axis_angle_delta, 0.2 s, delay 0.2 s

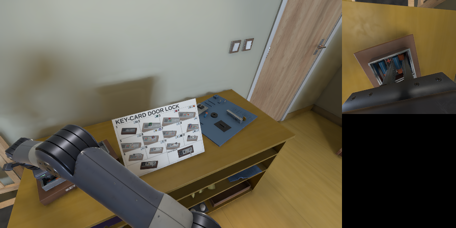R 632 339 72, 25 2 -97, 96 9 25, 20. Base. Camera 13 108 734, 64 -43 -64, -55 -83 0

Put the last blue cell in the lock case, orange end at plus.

position: -0.4 -0.7 4.0; rotation: 0.04 0.33 -0.94 2.2; gripper: 2.1
base: 0.0 0.0 0.0
